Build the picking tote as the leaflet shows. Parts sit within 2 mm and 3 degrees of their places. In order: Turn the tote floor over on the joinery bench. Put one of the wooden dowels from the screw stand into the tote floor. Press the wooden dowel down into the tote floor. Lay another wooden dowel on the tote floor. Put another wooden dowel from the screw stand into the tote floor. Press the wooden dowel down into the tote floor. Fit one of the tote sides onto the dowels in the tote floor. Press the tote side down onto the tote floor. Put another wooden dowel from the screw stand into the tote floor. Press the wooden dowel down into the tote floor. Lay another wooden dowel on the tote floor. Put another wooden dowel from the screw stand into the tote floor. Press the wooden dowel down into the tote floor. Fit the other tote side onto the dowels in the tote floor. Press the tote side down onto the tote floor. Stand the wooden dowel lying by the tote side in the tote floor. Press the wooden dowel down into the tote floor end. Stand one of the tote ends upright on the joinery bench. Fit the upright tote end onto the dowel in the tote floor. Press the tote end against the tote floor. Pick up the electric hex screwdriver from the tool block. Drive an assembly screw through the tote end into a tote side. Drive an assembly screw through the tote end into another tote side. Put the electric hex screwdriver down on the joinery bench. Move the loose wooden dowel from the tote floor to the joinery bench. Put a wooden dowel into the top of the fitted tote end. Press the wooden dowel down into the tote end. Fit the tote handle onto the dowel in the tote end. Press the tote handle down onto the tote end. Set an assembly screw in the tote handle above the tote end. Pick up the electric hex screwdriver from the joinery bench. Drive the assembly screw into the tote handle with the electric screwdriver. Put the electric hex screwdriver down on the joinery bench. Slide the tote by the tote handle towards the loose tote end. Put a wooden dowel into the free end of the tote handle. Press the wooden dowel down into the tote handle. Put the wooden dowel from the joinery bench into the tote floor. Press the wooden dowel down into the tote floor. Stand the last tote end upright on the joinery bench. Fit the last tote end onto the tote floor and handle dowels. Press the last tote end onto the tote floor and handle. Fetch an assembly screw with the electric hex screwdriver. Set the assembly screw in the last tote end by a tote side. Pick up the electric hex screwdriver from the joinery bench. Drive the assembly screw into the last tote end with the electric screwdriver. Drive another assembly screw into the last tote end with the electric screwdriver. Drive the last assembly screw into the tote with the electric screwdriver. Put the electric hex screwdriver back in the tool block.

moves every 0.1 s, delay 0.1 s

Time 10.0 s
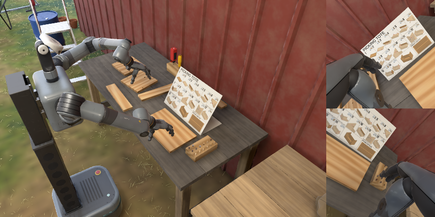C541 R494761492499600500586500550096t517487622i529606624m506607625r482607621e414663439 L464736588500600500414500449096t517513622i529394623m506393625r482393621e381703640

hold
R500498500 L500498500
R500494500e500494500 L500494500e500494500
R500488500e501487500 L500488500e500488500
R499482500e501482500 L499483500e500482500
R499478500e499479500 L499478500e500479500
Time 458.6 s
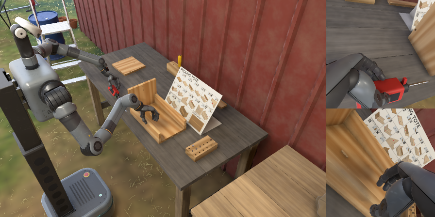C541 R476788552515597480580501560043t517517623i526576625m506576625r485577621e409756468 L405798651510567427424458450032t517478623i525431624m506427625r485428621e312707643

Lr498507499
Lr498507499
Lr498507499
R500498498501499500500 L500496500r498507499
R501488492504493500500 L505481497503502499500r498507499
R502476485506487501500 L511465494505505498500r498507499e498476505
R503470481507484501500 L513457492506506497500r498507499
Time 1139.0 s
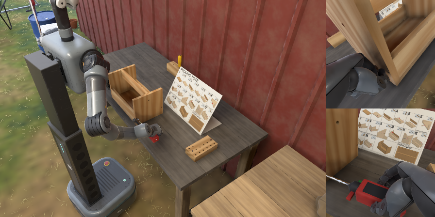C541 R479800533477591535582499557035t516520624i526571625m506572624r485572621e430699450 L395807657504597477402500481000t537435601i525455564m506459565r487462559e306700649

hold
R497499504
hold
hold
Lt501498498
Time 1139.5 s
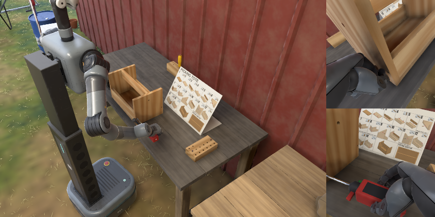C541 R479800534477591536582499557035t516520624i526571625m506572624r485572621e430700450 L395807657504597477402500482000t537435601i525455564m506459565r487462559e306700649

R497500503
hold
hold
hold
hold
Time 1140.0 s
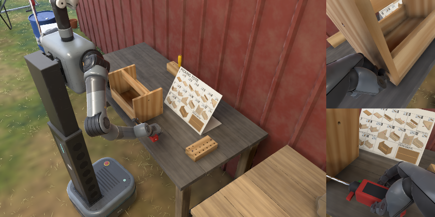C541 R479800534477590536582498557035t516520624i526571625m506572624r485572621e429700450 L395807657504597477402500482000t537435601i525455564m506459565r487462559e306700649

Rt511553472i497467487m500483495r500493499
Lt500497499
hold
hold
hold
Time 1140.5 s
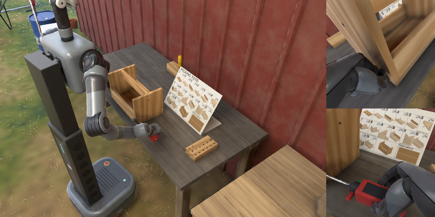C541 R478800535477590536582498557035t517520624i526571625m506571624r485572621e429700450 L395807657504597477402500482000t537435602i525455564m506459565r487462559e306700649

hold
Lt500498498
hold
hold
hold
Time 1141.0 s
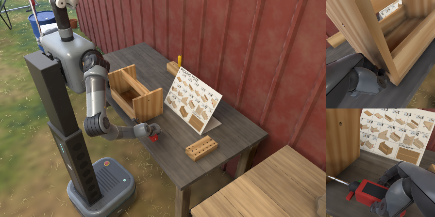C541 R478800535477590536582498558035t517519624i526571625m506571624r485571621e429700450 L395807657504597477402500482000t537435602i525455564m506459565r487462559e306700649

hold
hold
R500499500 Lt500498499
hold
hold
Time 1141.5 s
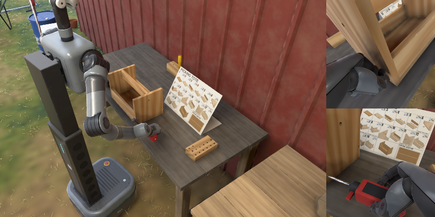C541 R478800535477590536582498558035t517519624i526571625m506571624r485571621e429700450 L395807656504597477402500482000t537435602i525455564m506459565r487462559e306700649

hold
hold
R499499501
R498499503
R497499504
R496499505
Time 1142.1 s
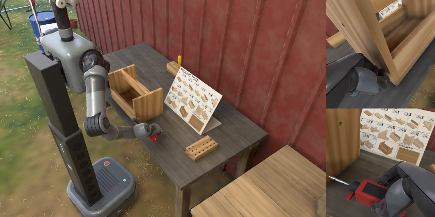C541 R478800535477590536582498557035t517519624i526571625m506571624r485571621e429700450 L395807656504597477402500482000t537435602i525455564m506459565r487462559e306700649

R496499505
R496499505 L501500498
hold
R496499505
hold
R496499505 Lt500497498
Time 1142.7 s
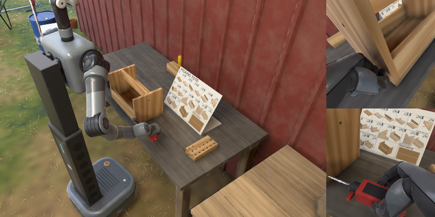C541 R478800535477591536582498557035t516519624i526571625m506571624r485572621e429701450 L395807657504597477402500482000t537436602i525455564m506459565r487462559e306700649

Rt511554472m500484495r500493498
hold
R496499505
hold
R496499505
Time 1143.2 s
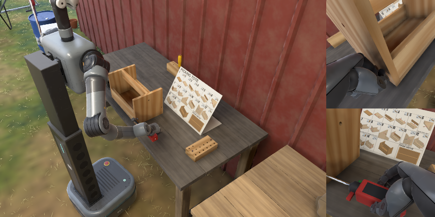C541 R478800535477591536582498557035t516519624i526571625m506571624r485572620e429701450 L395807657504597477402500481000t536435602i525455564m506459565r487462559e306700649

Lt501498498
Ri497468487r499494499
R496499505
hold
R496499505
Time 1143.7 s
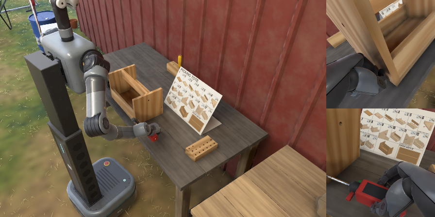C541 R478800535477591536582498557035t516519624i526570625m506571624r485572620e429701450 L395807657504597477402500481000t537435601i525455564m506459565r487462559e306700649

hold
R495499505
hold
Lt501498499
hold
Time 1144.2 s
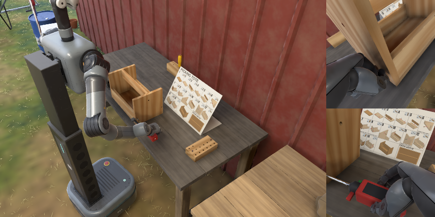C541 R478800536477591536582498557035t516519624i526570625m506571624r485572620e428701451 L395807657504597477402500481000t537435601i525455564m506459565r487462559e306700649

R496499506 Lt502498499
hold
Rt513554472r499493499
Rr499493499
R495498505r499493498
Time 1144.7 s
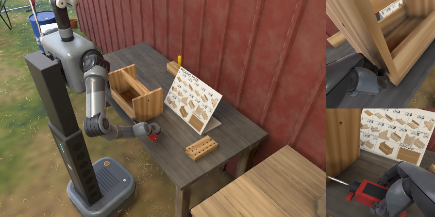C541 R478800536477591536582498557035t516519624i526570624m506571624r485572621e428701451 L395807657504597477402500481000t537436602i525455564m506459565r487462559e306700649

hold
Rt512554471r499494499
hold
R496499506m500485495r499494499
Lt501497498
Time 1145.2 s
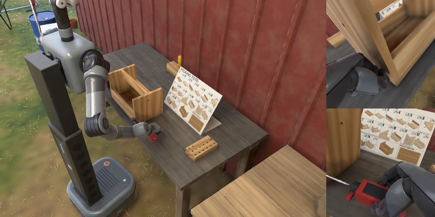C541 R477800536477591535582498557035t517519624i526570624m506571624r485571620e428701450 L395807657504597477402500481000t537436602i525455564m506459565r487462559e306700649

hold
hold
hold
R496499505
hold
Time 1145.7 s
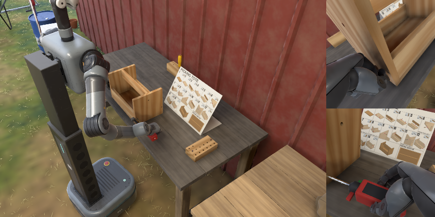C541 R477800536477591536582498557035t516519624i526570624m506571624r485571620e428701451 L395807657504597477402500481000t537435602i525455564m506459565r487462559e306700649

R496499505i497469488r499494499 Lt501497499
Rt513555471r499494499
R496499505r499494499
Rr499494499
R496499505r499494499 Lt501498498
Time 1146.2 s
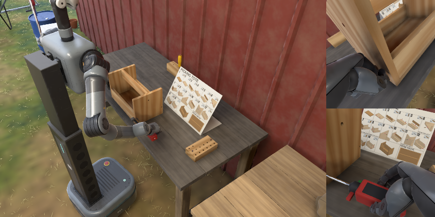C541 R477800536477591536582498557035t517519624i526570624m506571624r485571620e428701451 L395807657504597477402500481000t537435602i525455564m506459565r487462559e306699649

Rr499494499
R496499506r499494499
Rr499494499
Rr499494499
Rr499494499
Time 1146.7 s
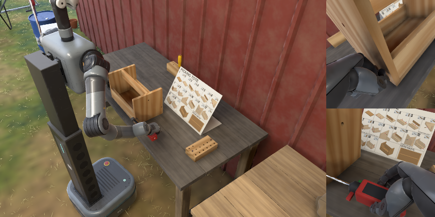C541 R477800536477591536582498558035t517519624i526570624m506571624r485571620e428701451 L395807657504597477402500481000t537435602i525455564m506459565r487462559e306699649

Rr499494499
Rr499494499
Rr499494499
Rr499494499
Rr499494499
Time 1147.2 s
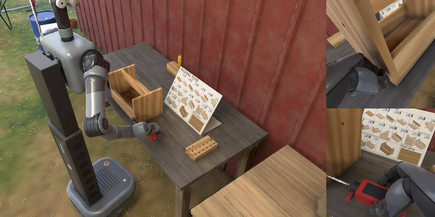C541 R477800537478591536582498558035t517519624i526570624m506571624r485571620e428701451 L395807657504597477402500481000t537435602i525455564m506459565r487462559e306699649

Rr499494499
Rr499494499
Rr499494499
Rr499494499
Rr499494499
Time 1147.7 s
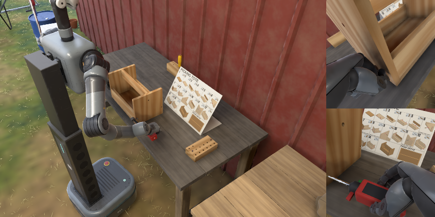C541 R477800537478591536582498558035t517519624i526570624m506571624r485571620e428702451 L395807657504597477402500481000t537435602i525455564m506459565r487462559e306700649

Rm500486496r499494499
Rr499494499
Rr499494499
Rr499494499
Rr499494499
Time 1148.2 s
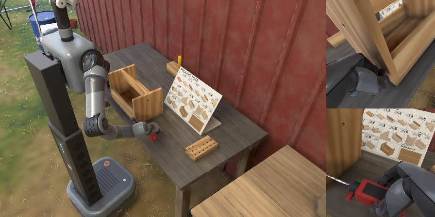C541 R477800537478591536582497558035t517519624i526570624m506571624r485571620e428702451 L395807657504597477402500481000t537435602i525455564m506459565r487462559e306700649

Rr499494499
Rr499494499
Rr499494499
Rr499494499 Lt501497498
Rr499494499
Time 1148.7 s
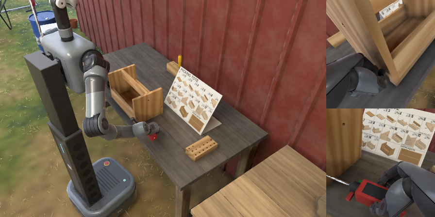C541 R477800537478591536582497558035t517519624i526570624m506571624r485571620e428702451 L395807657504597477402500481000t537435602i525455564m506459565r487462559e306699649

Rr499494499
Rr499494499
Rt512555470r499494499
Rr499494499
Rr499494499
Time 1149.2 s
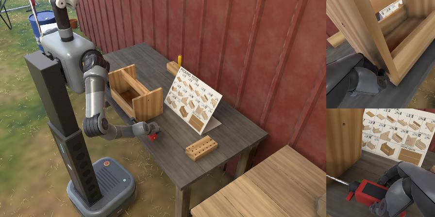C541 R477800537478591536582497558035t517519624i526570624m506571624r485571620e428702451 L395807657504597477402500481000t537435602i525455564m506459565r487462559e306699649

Rr499494499
Rr499494499
Rr499494499
Rr499494499
Rr499494499 Lt501497497
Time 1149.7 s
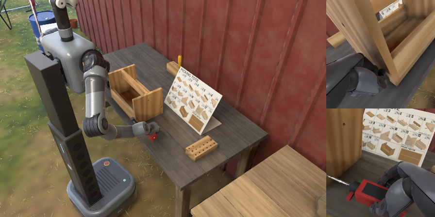C541 R477800537478591536582497558035t517519624i526570624m506571624r485571620e427702451 L394807657504597477402500481000t537435602i525455564m506459565r487462559e306699649

Rr499494499
Ri497470488r499494499
Rr499494499
Rr499494499
Rr499494499
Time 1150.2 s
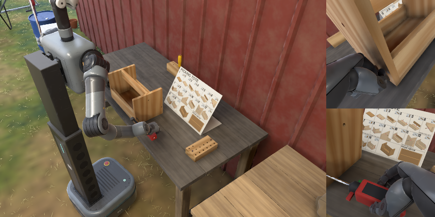C541 R477800537478591536582497558035t517519624i526570624m506571624r485571620e427702451 L394807657504597477402500481000t537435601i525455564m506459565r487462559e306700649

Rr499494499
Rr499494499
Rr499494499
Rr499494499
Rr499494499
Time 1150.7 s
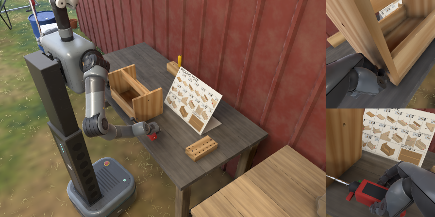C541 R477800537478591536582497558035t517519624i526570624m506571624r485571620e427702451 L394807657504597477402500482000t537435601i525455564m506459565r487462559e306700649

Rr499494499 Lt501496498i500501500
Rr499494499
Rr499494499
Rr499494499
Rr499494499
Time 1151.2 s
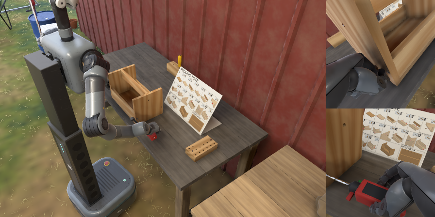C541 R476800537478591536582497558035t517519624i526570624m506571624r485571620e427702451 L394807657504597477402500481000t537435602i525455564m506459565r487462559e306699649

Rr499494499
Rr499494499
Rr499494499
Rr499494499
Ri498470489r499494499
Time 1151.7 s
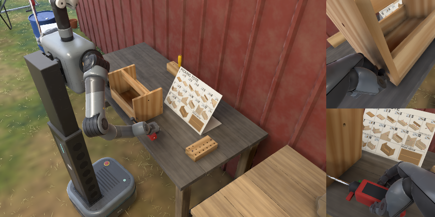C541 R476800537478591536582497558035t517519624i526570624m506571624r485571620e427702451 L394807657504597477402500481000t537435602i525455564m506459565r487462559e306699649

Rr499494499
Rr499494499
R499499501r499494499 Lt500496497
Rr499494499
Rr499494499
R500500501r499494499
Rr499494499
Rr499494499
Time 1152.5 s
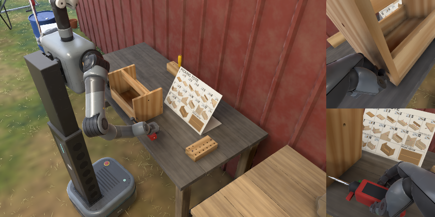C541 R477800537478591536582497558035t517519624i526570624m506571624r485571620e428702451 L394807657504597477402500482000t537435602i525455564m506459565r487462559e306699649

R499499501r499494499
Rr499494499
Rr499494499
Rr499494499
Rr499494499
Rr499494499 Lt500496496
R499499502r499494499
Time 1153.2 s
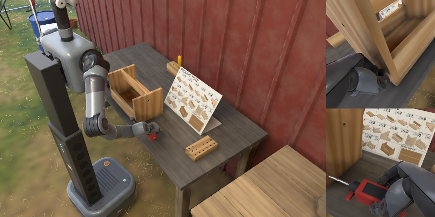C541 R476800537477591536582498558035t518519624i526570624m506571624r485571620e428701451 L394807657504597477402500482000t537436601i525455564m506459565r487462559e306699649

Rr499494499
Rr499494499
Rr499494499
Rr499494499
R499500503r499494499
Rr499494499
Rr499494499
Rt511555470r499494499
Rr499494499
Rr499494499
Rr499494499
Rr499494499 Lt501496497
R498499503r499494499
Rr499494499
Rr499494499
Rr499494499
Rr499494499
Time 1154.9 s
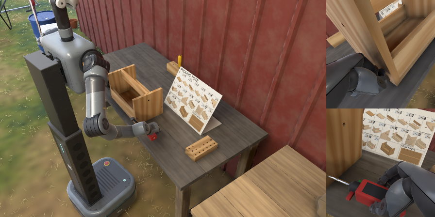C541 R477800537477591536582498558035t517519624i526570624m506571624r485571620e428702451 L394807657504597477402500482000t537435602i525456564m506459565r487462559e306700649

Rm500486497r499494499 Lt500495497
Rr499494499
Rm500486496r499494499 Li500501500
Rr499494499
Rr499494499
R498499504r499494499
Rr499494499
Rr499494499 Li500500499
Rr499494499
Rr499494499 Li500501500
Rr499494499
R497499504r499494498
Rr499494498
Rr499494499 Li500500499
Rt511555471r498495499 Lt501496496
Rr498495499
Rt511555470r498495499
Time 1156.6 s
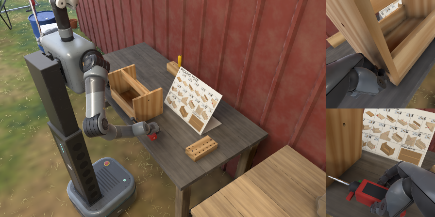C541 R477800537477591536582498557035t517519624i526570624m506571624r485571620e428702451 L394807657504597477402500482000t537435601i525455564m506459565r487462559e306699649

Rr498495499
Rr498495499 Lt500496497
Rr498494499
Rr498494499
Rr498494499
Rr498495499
Rr498495499
Rr498495499
Rr498495499
Rt512555470r498495499
Rr498495499
Rr498495499
R496499504r498495499
R495499505r498495499
R495499506r498495499
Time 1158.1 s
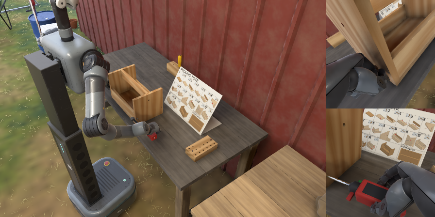C541 R477800537478591536582497557035t516519624i526570624m506571624r485572620e427702451 L395807657504597477402500482000t537435601i525455564m506459565r487462559e306700649

Rr498495499
Rt513555470r498495499
Rr498495499
Rr498495499
Rr498495499
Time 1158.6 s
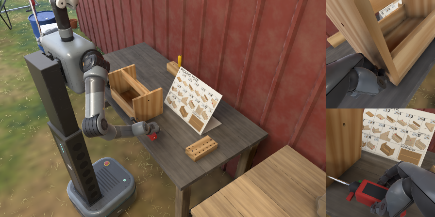C541 R476800537478591536582497557035t516519624i526570624m506571624r485572620e427702451 L395807657504597477402500482000t537435601i525455564m506459565r487462559e306700649

Rr498495499
Rr498495499
Rr498495499
R496500506r498495499 Lt501496498
Rr498495499
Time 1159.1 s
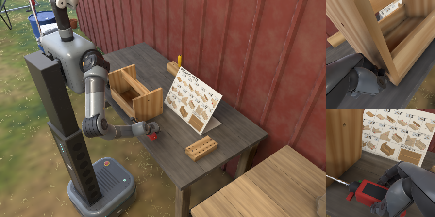C541 R476800538478591536582497557035t516519624i526570624m506571624r485572620e427702451 L395807657504597477402500481000t537435601i525455564m506459565r487462559e306700649

R495499506r498495499
Rr498495499
Rr498495499
Rr498495499 Lt501496497
Ri498470489r498495499
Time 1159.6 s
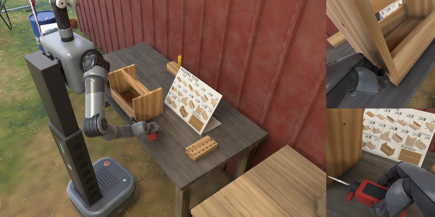C541 R476800538478591536582497557035t516519624i526570624m506571624r485572620e427702451 L395807657504597477402500481000t537435602i525455564m506459565r487462559e306699649

Rr498495499
Rr498495499
Rr498495499
Rr498495500
Rr498495500 Li500500499
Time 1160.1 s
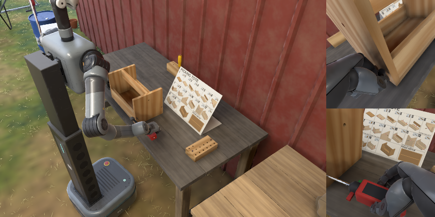C541 R476800538478591536582497557035t516519624i526570624m506571624r485572620e427702451 L395807657504597477402500481000t537435601i525455564m506459565r487462559e306700649

Rr498495499
Rt513555470r498495499
Rr498495499
Rr498495499 Lt501497498
Rr498495499
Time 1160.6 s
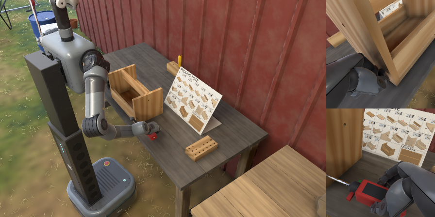C541 R476800538478591536582497557035t516519624i526570624m506571624r485572620e426702451 L395807657504597477402500481000t537435601i525454563m506459565r487462559e306700649

Rr498495499
Rr498495499
Rr498495499 Lt502497498
Rr498495499
Rr498495499
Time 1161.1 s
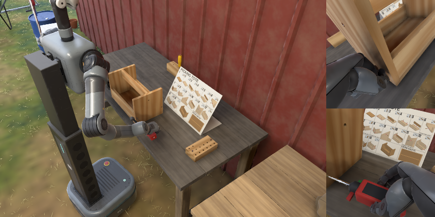C541 R476800538478591536582497557035t517519624i526570624m506571624r485572620e426702451 L395807657504597477402500481000t537435601i525454563m506459565r487462559e306700649

Rr498495499
Rr498495499
Rr498495500
Rr498495500
Rr498495499 Lt501498498
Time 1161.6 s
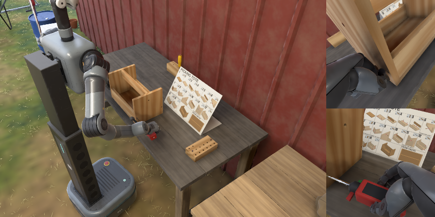C541 R476800538478591536582497557035t517519624i526570624m506571624r485572620e426702451 L394807657504597477402500481000t537435601i525454563m506459565r487462559e306699649

Rr498495499
Rr498495499
Rr498495499
Rr498495499 Lt501497498
Rr498495499
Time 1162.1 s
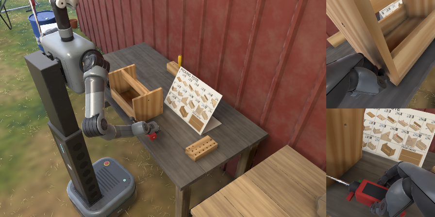C541 R476800538478591536582497557035t517519624i526570624m506571624r485572620e426703451 L394807657504597477402500481000t537435601i525454563m506459565r487462559e306700649

Rr498495499
Rr498495499
Rr498495499
Rr498495500
Rr498495500
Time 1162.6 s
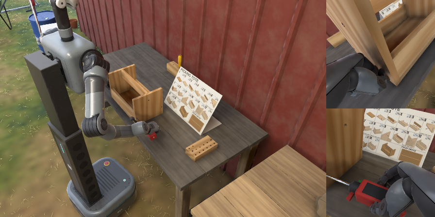C541 R476800538478591536582497557035t517519624i526570624m506571624r485572620e426703451 L394807657504597477402500481000t537435601i525454563m506459565r487462559e306700649

Rr498495499 Li500501500
Rt513555469r498495499 Lt500497499
R497499504i498471489r498495499
Rr498495499
Rr498495499
